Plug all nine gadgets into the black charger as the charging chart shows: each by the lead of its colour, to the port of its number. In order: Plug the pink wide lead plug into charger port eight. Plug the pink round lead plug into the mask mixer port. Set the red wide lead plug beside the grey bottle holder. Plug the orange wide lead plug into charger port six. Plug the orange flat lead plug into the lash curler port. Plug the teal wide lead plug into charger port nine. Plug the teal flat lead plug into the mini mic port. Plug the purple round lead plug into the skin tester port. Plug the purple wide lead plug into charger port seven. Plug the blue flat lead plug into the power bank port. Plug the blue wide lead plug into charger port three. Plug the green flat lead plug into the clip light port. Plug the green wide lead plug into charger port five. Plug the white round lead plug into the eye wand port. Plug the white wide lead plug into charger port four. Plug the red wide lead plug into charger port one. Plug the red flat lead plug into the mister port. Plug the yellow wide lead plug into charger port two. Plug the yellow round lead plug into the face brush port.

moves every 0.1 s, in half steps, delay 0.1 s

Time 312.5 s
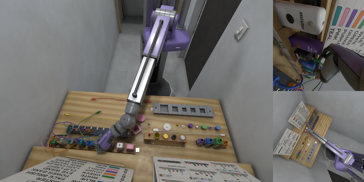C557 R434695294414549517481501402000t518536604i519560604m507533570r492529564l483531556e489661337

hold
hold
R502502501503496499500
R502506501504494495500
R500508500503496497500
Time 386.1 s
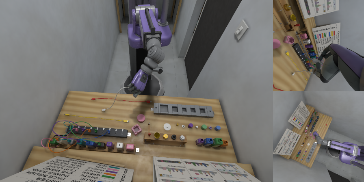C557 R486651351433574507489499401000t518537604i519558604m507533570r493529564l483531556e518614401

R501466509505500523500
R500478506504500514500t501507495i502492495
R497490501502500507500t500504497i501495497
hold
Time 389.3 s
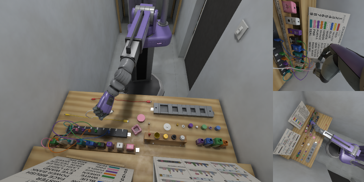C557 R441657320418557491512502401000t518536604i519558604m507533570r492529564l483531556e482625376

R533538412500460500500t501510494
R531544420499468502500
R525548432499476502500i499490493
R518550447500482500500
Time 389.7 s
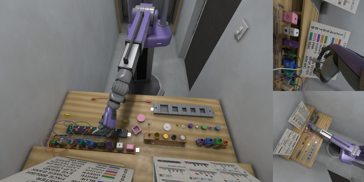C557 R448665300422556470538504408000t518536604i523558604m507533570r492529564l483531556e480631364

R511550461501488498500
R505546478
R503542492498496499500
R502538501t501507496i501493497
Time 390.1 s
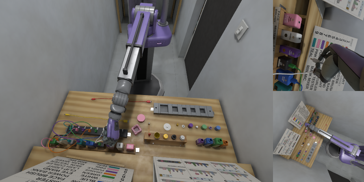C557 R450676290425556464546504411000t518536604i519558604m507533570r492529564l483531556e479641357

R499534502t501504497i501496498
R499528502
R499518502
R501508503l501500501
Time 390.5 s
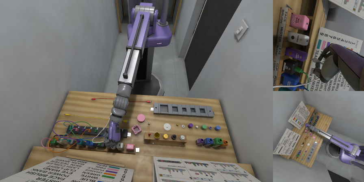C557 R450684290426556463547504412000t519536604i519559604m507533570r492529564l483531556e478648357

hold
hold
R499498502
hold
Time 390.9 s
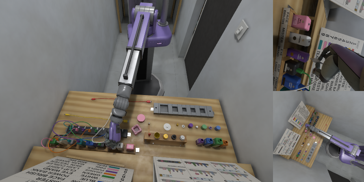C557 R451685290426556463547504412000t519536604i519559604m507533570r492529564l483531556e479649357

hold
hold
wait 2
R499502504506504502500
R499506504511506504500
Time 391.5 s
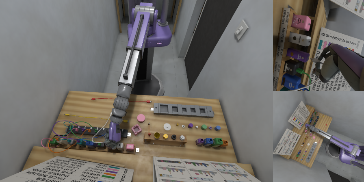C557 R451685290426556463547504412000t519536604i519559604m507533570r492529564l483531556e478649357

R499506502
R499506502504502501500
R501506503
R501506503
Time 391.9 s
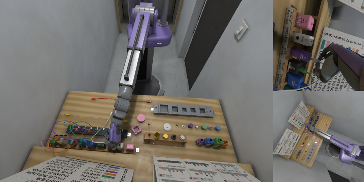C557 R450687291424556468544510411000t519536604i519559604m507533570r492529564l483531557e480649355

hold
Rt500504498i501494497
Rt500505497i501493496
Rt500506496i501492495
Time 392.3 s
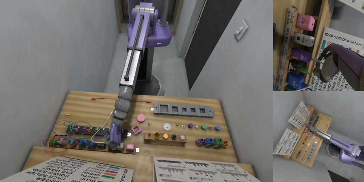C557 R451688291424556468544510411000t519536604i519559604m507533570r492529564l483531556e480649355

R499500502497500501500t501509494i502489493m500500501
R499500502494500504500t502516490i504484489m500500502l501500502
R501502503492500506500t503521485i505479484
R501504503492502504500t503522485m500501500l501500501
